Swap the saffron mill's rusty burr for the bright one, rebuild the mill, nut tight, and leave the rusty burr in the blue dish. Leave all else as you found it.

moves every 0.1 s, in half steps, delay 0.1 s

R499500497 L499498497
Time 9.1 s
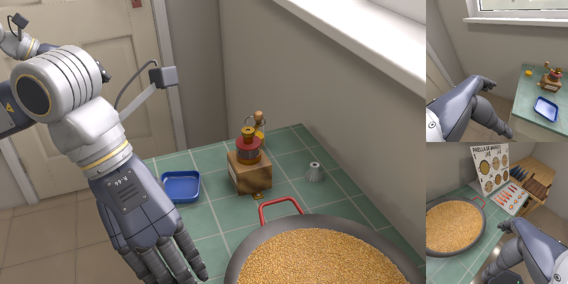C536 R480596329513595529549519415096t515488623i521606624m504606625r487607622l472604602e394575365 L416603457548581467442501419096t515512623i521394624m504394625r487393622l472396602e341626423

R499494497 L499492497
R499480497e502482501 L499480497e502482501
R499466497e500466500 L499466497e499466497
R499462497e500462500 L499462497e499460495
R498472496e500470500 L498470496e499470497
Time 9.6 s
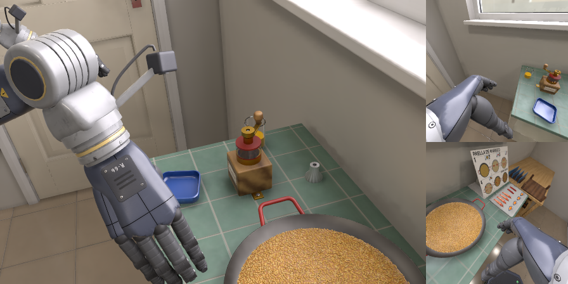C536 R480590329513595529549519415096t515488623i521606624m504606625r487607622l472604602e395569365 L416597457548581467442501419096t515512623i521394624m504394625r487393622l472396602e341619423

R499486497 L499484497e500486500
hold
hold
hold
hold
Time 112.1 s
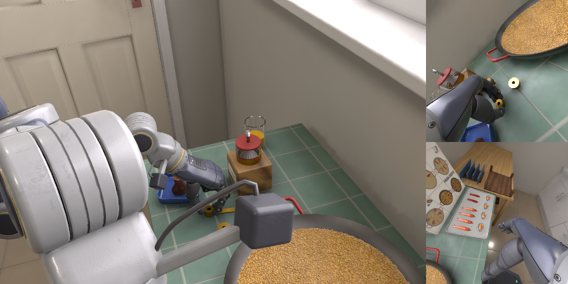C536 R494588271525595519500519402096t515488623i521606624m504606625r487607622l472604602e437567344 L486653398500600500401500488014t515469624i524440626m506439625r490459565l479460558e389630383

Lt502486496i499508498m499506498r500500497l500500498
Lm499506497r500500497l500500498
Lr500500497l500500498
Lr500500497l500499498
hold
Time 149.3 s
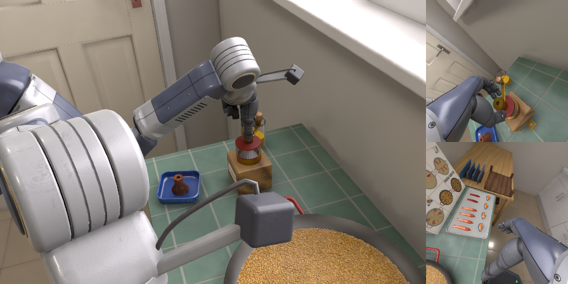C536 R494588271525595518500519402096t515488623i521606624m504606625r487607622l472604602e437567344 L510619422501600500503500400035t515478624i524428626m506428625r490460565l479461560e446612393

L499500495499454502500e537470424
L499500497502450501500t500496500i500506500m500505500e538460430
L498498499502444501500e544444433
L499498497500448500500i500506500m500505500e540442447
L500498496500466500500t500497501i500502500m500504500e527458469
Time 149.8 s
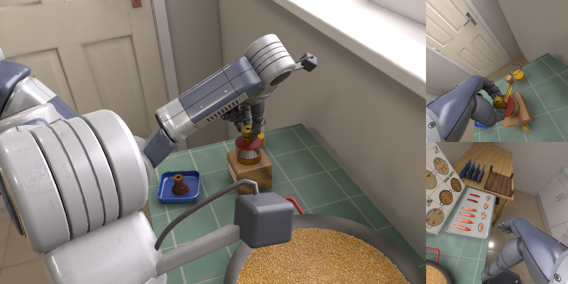C536 R494588271525595519500519402096t515488623i521606624m504606625r487607622l472604602e437567344 L510620422501600500549500413027t516474624i524433626m506432626r490460565l479461560e456600374

L498498496502484501500t499497500m500500499
Lt500498500i499505499m500503499
Lt501489496i499509497m500507497r500499498l500500498
Lt502481494i498514496m500511496r500500497l501500497
Lt502477492i498515495m500513495
L499498497500512500500t503473489i497517494m499514494r500500497l501499497e496502491
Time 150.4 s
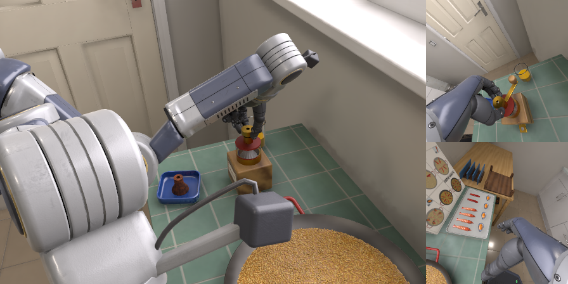C536 R494588271525595519500519402096t515488623i521606624m504606625r487607622l472604602e437567344 L510620422500600501556501417021t515470624i524434626m506435625r491460563l479461557e457598373

L499498497500534500500t503474490r500500497
L498498496498560499500t503476491m500512495l500500498
L498498496498586499500t502477492i498516495r499500497l500500498
L498498496500604500500t502480493i498514496m500510496l500500498
L498498496500610500500t501483494i498512496m500508497r500499497l500499498e440556507
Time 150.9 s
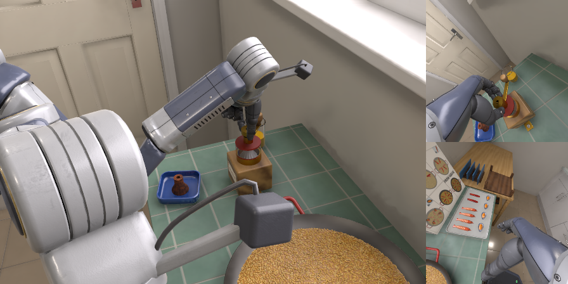C536 R494588271525595519500519402096t515488623i521606624m504606625r487607622l472604602e437567344 L510620422500600500497500400021t515470624i524434626m506435625r490460559l479460554e446610371

L498498496500610500500t501486496i498511497m500507498r500499498l500499498
L497498498500610500500t501488496i499510497
L497498498501610498500m500507498r500499499l500499499
L497500498499610497500l500499499
L497498498498612499500t502484495i498512497m500508497r500498499
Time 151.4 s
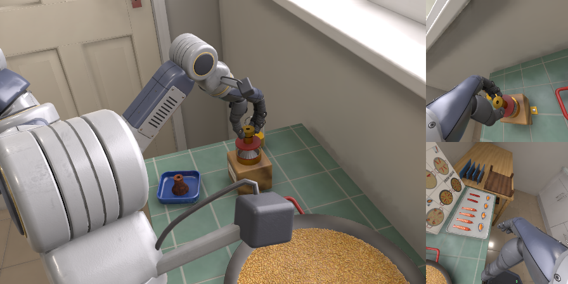C536 R494588271525595519500519402096t515488623i521606624m504606625r487607622l472604602e437567344 L510620422500600500413500450022t515471623i525434625m506435625r490458556l478458551e437618378

L497498498500612500500t503477492i497515495m500511495
L497498498498610499500t503475491i497516495m499512495
L497498498498610499500
L497498498498610499500e544458560
L498498499498608499500t503476491i498514495m500510496
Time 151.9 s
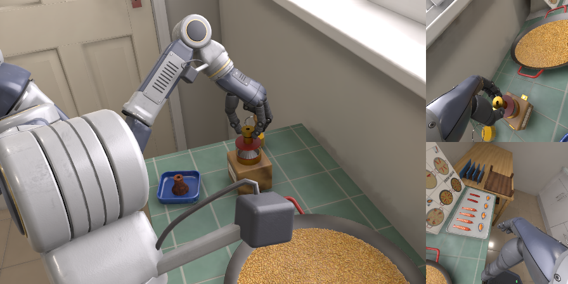C536 R494588271525595519500519402096t515488623i521606624m504606625r487607622l472604602e437567344 L510620422500600500413500550021t515471624i524435625m505436624r490457556l478458551e446611393

L500496500501596498500t503478493i498513496m501509497e523460580
L498496499501574498500t503480493i498512496m501508497e494476594
L498496499500554500500t502482495i498511497m500506498e483478589
L498498499498548499500t501485496i499509498m500505498e485472577
L498498499498548499500t501489497i499507498m500504498e491464567
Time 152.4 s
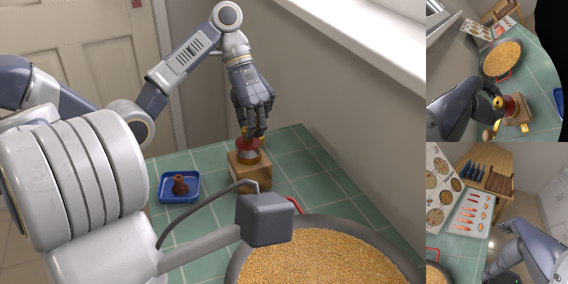C536 R494588271525595519500519402096t515488623i521606624m504606625r487607622l472604602e437567344 L510620423500600500465500594021t515471624i524435626m506436625r490457556l478458551e446603415

L498498499500550500500t500496499i500503499m500502499e499454562
L498498499500546500500t500501500i500500499m501500500e501450554
L497498501498510499500t500502500i500498500m500498500e486478540
L496498500498466499500t500503500i500497500m500497500
L495498497501430498500t500504500i499497500m500497500e453552498
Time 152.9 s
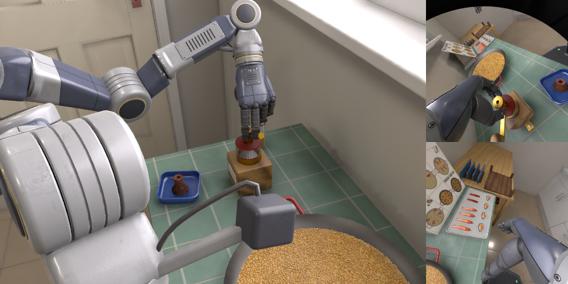C536 R494589271525595519500519402096t515488623i521606624m504606625r487607622l472604602e437567344 L510620423499600499481501598027t515474624i524432625m506432625r490457556l478458551e443597427

L498498496503406499500t500504500i499496500m500496500r500501502l500500502
L498498496500396500500t500503500i500497500m500496500r500502506l500501504
L498498496498394499500m500497500r500501505l501503504
L499498495501394498500m500499500r500501503l501502505
L499498495500394500500r500502503l500500503
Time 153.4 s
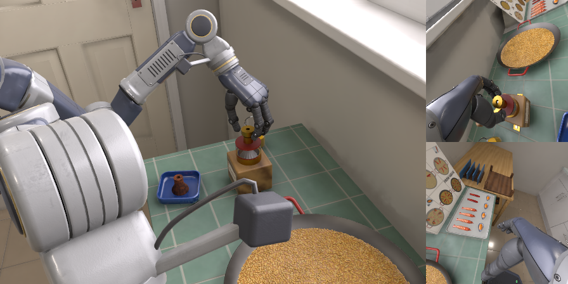C536 R494588271525595519500519402096t515488623i521606624m504606625r487607622l472604602e437567344 L509620423500600500409500542035t515478624i524428625m506427625r490459561l479461556e429614419

L499498495500394500500r500502503l500500503
L499498495502394501500r500501503
L499498495502394501500
L500498496502394501500l500500501
L500498496502396501500r500499501
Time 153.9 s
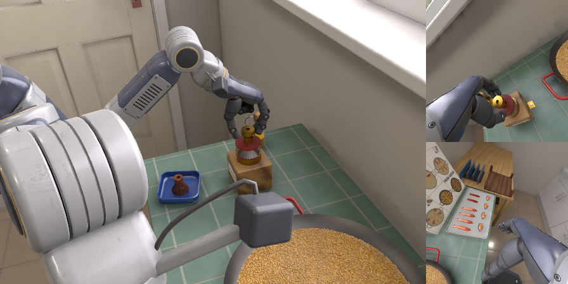C536 R494588271525595519500519402096t515488623i521606624m504606625r487607622l472604602e437567344 L509620422500600499416500446035t515478624i524428625m506428625r490461565l478461559e428620408

L500498496502396501500
L502498497502394501500
L502498497502396501500
L502496497502414501500e561468438
L499496497502436501500e549476413
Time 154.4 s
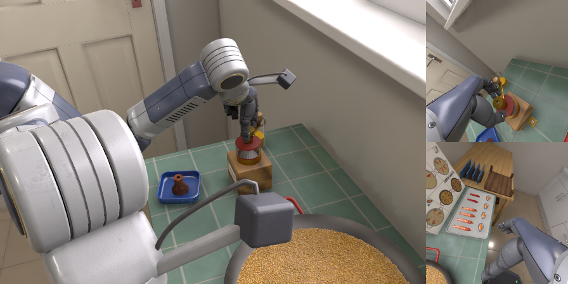C536 R494588271525595518500519402096t515488623i521606624m504606625r487607622l472604602e437567344 L510619422502600500493500400035t515478624i524428625m506428625r490460566l478461559e443613397

L499500495499450502500e541476410
L499500495499452502500i500501500e539468421
L499500497501448503500t500496500i500505500m500505500e541456429
L498498499502442501500i500505500e545440434
L499498497502452501500i500505500m500505500e538444450
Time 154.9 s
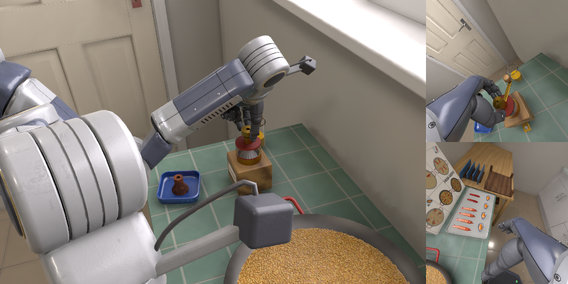C536 R494588271525595519500519402096t515488623i521606624m504606625r487607622l472604602e437567344 L510620422500600500543500410029t515475624i524432625m506431625r490460566l478461559e454603376

L500498496500472500500t500497500i500504500m500504500
L498500496500502500500i500501500m501500500e503490479
L497500498500532500500t500497501m500500499e485510466
L496500495500564500500t500496499i499505499m500504499e466532459
L497498498500592500500t501481494i498513496m499512496r500500498l501500498
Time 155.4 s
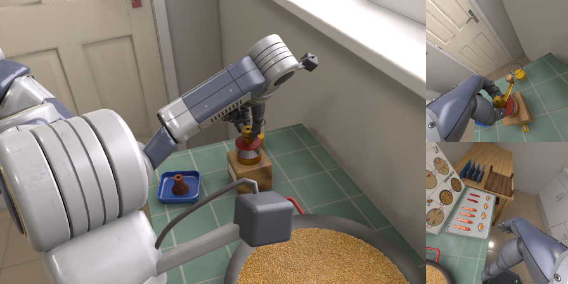C536 R494588271525595519500519402096t515488623i521606624m504606625r487607622l472604602e437567344 L510620422500600500532500405024t516472624i524433626m506432625r490460566l478461559e453602368

L497498498500606500500t503468486i497520493m499518493r500500497
L495498497500610500500t503466484i497521492m499518492l501500497
L495498497501612498500t503468486i497520493r500500497
L496496500501612498500t502470487m500517493r500500497l501500498
L496496500501612498500t502473489i497518494m500515494l500500498
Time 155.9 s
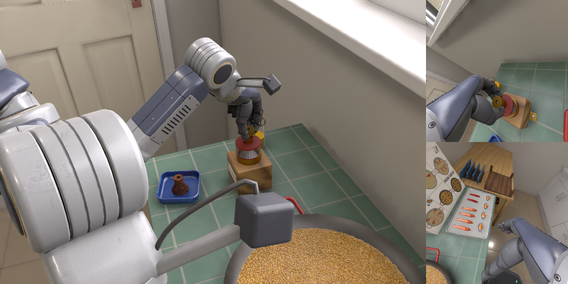C536 R494588271525595519500519402096t515488623i521606624m504606625r487607622l472604602e437567344 L510620422500600499437499422020t516469624i524435625m505434625r491460561l479461556e440615371

L496498500501610498500t501477491i498515495m500513495r499500497l500500498
L496498500501610498500t500482494i498512497m500510497l500500498
L497498501500612500500t500486496i499510498m500508498r500499497l500499498
L497498501498612499500t500489497i499509498m500507498r500499498l500499498
L497498501499612497500t499491497i499507498m500506498l500499498
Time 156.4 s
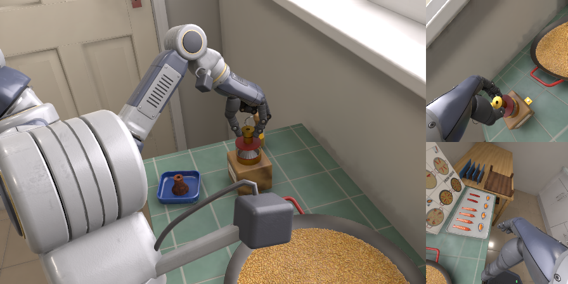C536 R494588271525595519500519402096t515488623i521606624m504606625r487607622l472604602e437567344 L510620422499600499401499513021t515471624i524436626m506434625r490460557l479460553e444614384

L497498501499596497500t499494499i499505499m501504499r500499499
L497496501499572497500t499495499i499503499m501502499r500498499l500499499
L497496501501558498500t500490498i499505499m500504499
L497496501501554498500t500488497i499506498
L500496500500552500500t500488497i499507498m500506498e496484567
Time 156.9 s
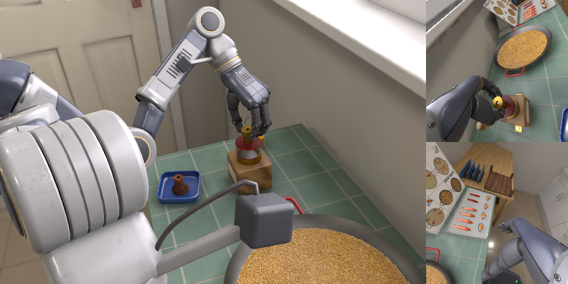C536 R494588271525595519500519402096t515488623i521606624m504606625r487607622l472604602e437567344 L510620423500600500432500573022t515472624i524435626m506434625r490458556l478458551e451607397

L500496500500554500500t499490497e476490597
L498498499498556499500t499491498i499506499m500505499e476480602
L498498499498558499500t498492498m500504499e484466590
L498498499498558499500t499496499i499503499m500502499e494454578
L498498499498556499500t500499500i500500499m500500499e501446566
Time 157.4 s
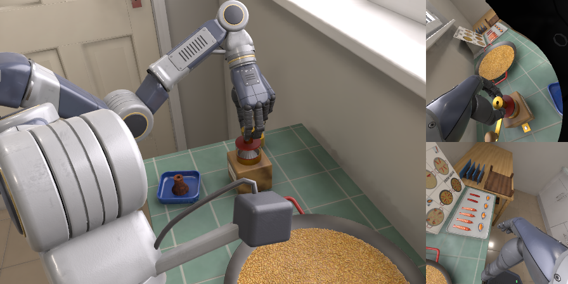C536 R494588271525595519500519402096t515488623i521606624m504606625r487607622l472604602e437567344 L510620423499600500478500598023t516473624i524436626m507435626r490458556l478458551e446600420

L499498502498542499500t500501500i500498500m500498500e503452546
L497498501500520500500t500502500i500497500m500497500
Lt500504500i500497500m500496500
Lt500505500i500494500m500495500r500501502l500501501
Lt499503500i499495500m500497500r500503503l500501504
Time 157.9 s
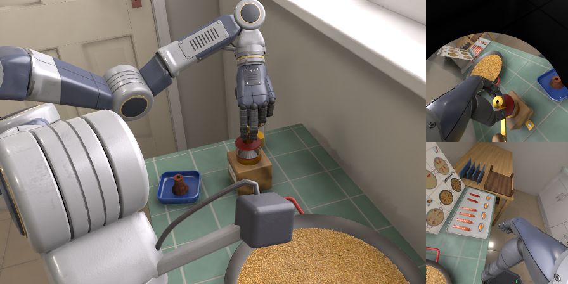C536 R494588271525595519500519402096t515488623i521606624m504606625r487607622l472604602e437567344 L510620423499600500497500600032t516477625i525430626m507429625r490458557l478459551e447594426

Li499498500r500501506l500501503
L499498497500488500500r500501504l501501505e490504506
L499498497501466498500r500500503l500500503e471522511
L497500498501438498500r500500502l500500503
L495500497500414500500r500500502
